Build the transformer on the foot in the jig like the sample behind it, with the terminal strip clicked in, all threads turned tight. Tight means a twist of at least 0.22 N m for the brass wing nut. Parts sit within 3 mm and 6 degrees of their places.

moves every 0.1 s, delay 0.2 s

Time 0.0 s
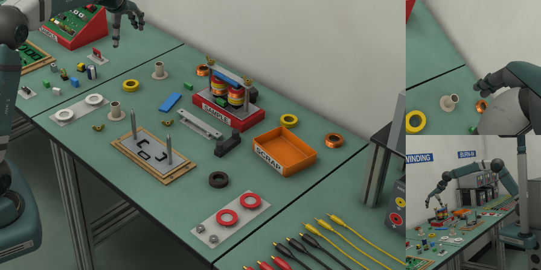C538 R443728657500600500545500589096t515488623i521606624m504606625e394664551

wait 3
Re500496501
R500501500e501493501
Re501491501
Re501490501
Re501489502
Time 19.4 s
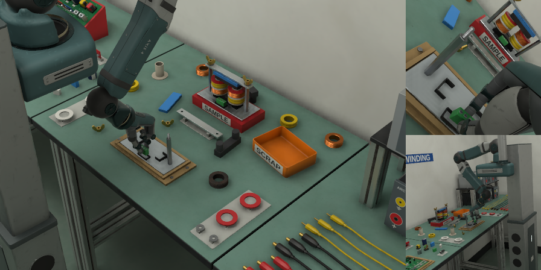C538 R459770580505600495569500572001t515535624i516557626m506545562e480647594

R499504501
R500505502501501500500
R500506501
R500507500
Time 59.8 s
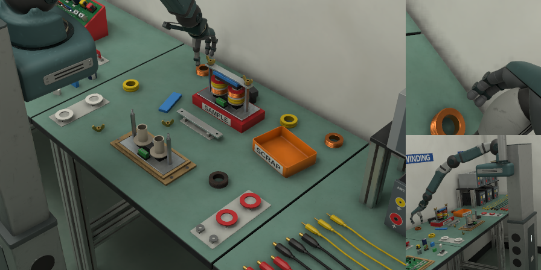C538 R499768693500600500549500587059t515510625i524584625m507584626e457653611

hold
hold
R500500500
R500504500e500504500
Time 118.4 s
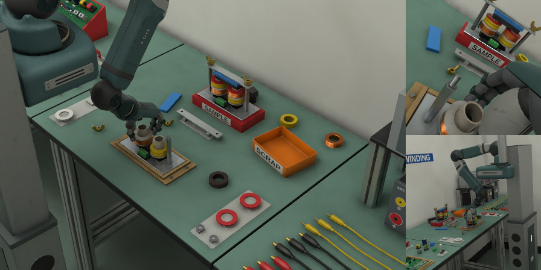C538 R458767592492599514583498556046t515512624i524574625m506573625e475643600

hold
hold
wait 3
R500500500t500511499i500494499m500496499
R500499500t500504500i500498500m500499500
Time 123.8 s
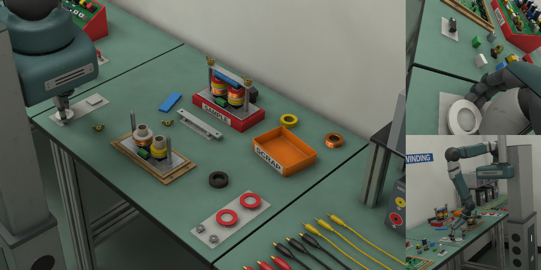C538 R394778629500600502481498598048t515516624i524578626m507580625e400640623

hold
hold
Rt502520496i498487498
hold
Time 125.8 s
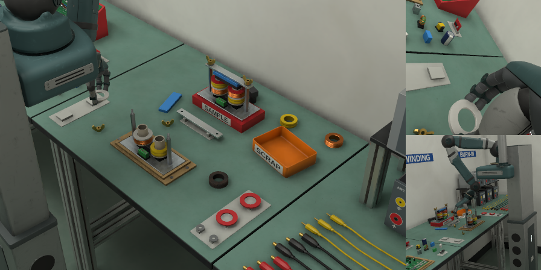C538 R431748610500600502526498596045t516516624i524576626m505577625e440617618

R543495474499519500500
R540497472500519499500
R538499470500519499500
R536503468500519500500
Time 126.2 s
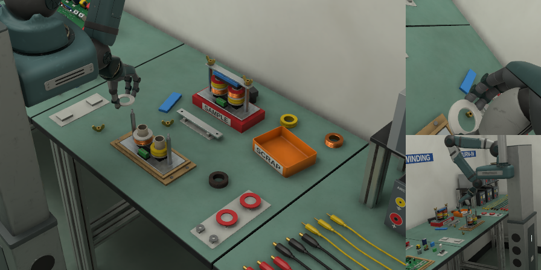C538 R449746600500600501553499585045t516516624i524576626m505577625e462616608

R532508467500518500500
R526517470500516499500
R520524473500513500500
R515525478499511500500
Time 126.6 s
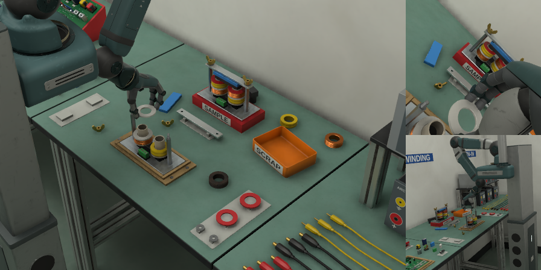C538 R464748588501600501574498567045t516516624i524576626m505577625e480621594

R511521482500508500500
R506513489500505499500
hold
hold
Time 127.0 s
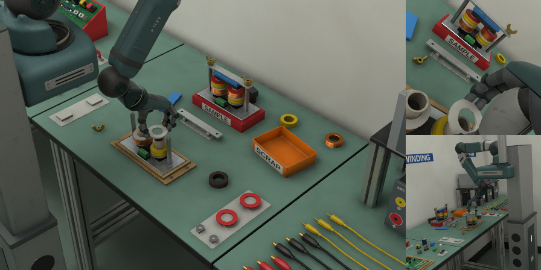C538 R469758579501600501583498556045t516516624i524576626m505577625e487631586

hold
hold
R500501501t500520496i498489498m501491498
R500503501500499500500t500517497i499490498m501492498
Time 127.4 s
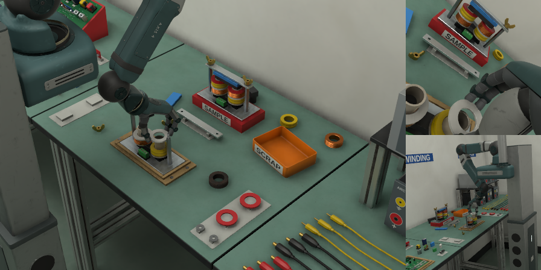C538 R470758579502600501583498555045t516516624i524576626m505577625e487632586

R500506501t500516497m501493498
R500507501t500515498i499491499
R500509500t501514498i499492499m500494499
R500511500
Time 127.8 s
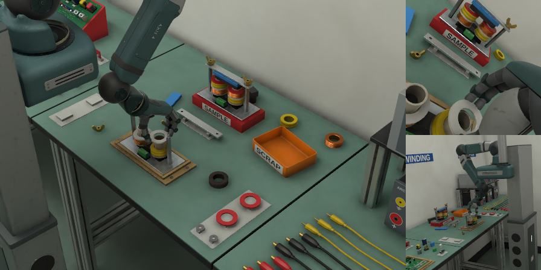C538 R470760579502600501583498556046t515515624i524576625m507577625e487634586

R500514500t501514498i499493499
R500515500t501513498
R500511500
Rm500495499
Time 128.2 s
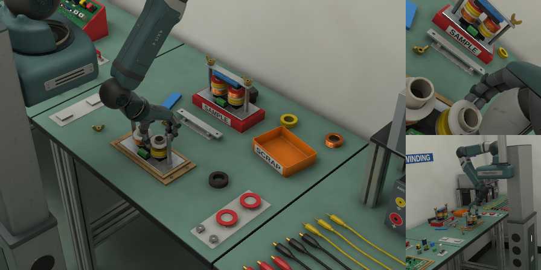C538 R470765580502600501583498556046t515515624i524576626m507577625e487639586

hold
hold
Rt501509499i499495499m500496499
R500499500t500503500i500498500m500499500
Rt500499500i500501500m500501500
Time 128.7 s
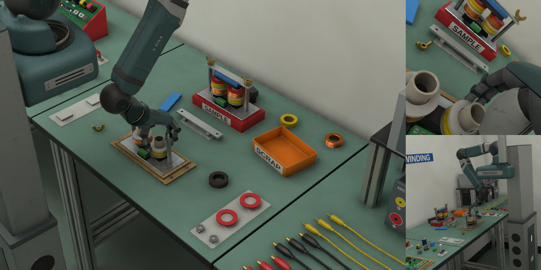C538 R470767580502600501583498556046t515515624i524576625m507577625e487640586

R500497500t500497500i500503500m500503500
R500487500t500495500i500505500m500505500
R500477500t500493500i500509500m500507500
R501474500t500496500i500506500m500505500
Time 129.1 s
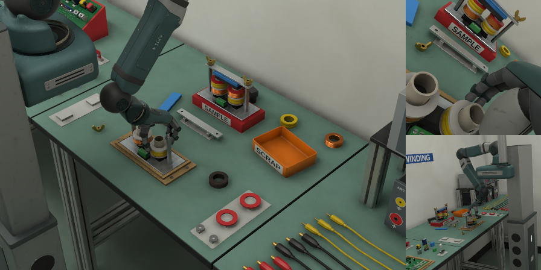C538 R470764580502600501583498556052t515512624i524579626m507580626e487638586

R503477501
R513485505500501501500
R524493510500502501500
R536499516500503501500
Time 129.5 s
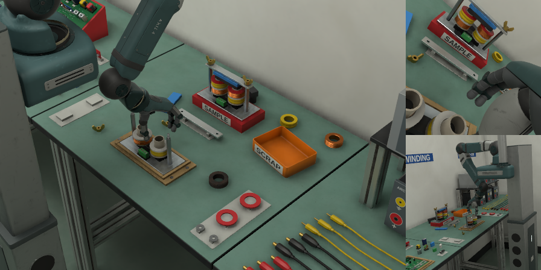C538 R472755581501600501583498555062t515508624i524585626m507585626e487627586

R546502520501504501500
R550504521501504501500t501501500
R550505521501504502500
R550506521501504502500
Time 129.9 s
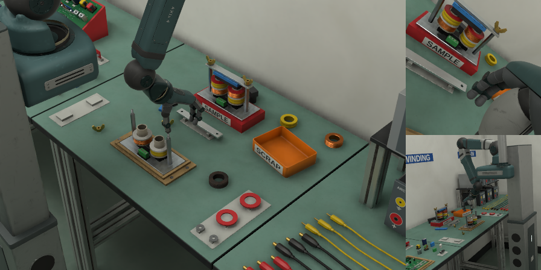C538 R490756589500600502586499551062t515508624i524585626m507585626e487618582

R551506521501504502500
R551506521501505502500
R550507521502505502500
R549508521501504501500
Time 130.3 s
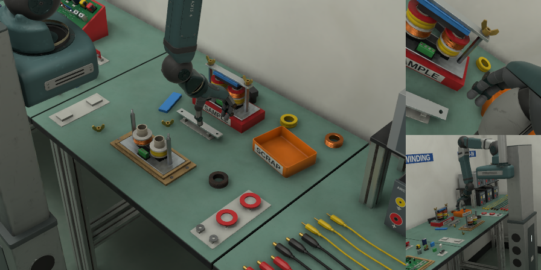C538 R511759599496600503589502545061t515509624i524585626m507585626e488618580

R549508521501504501500
R549509520501504502500
R548511520501504502500
R548513520501503501500
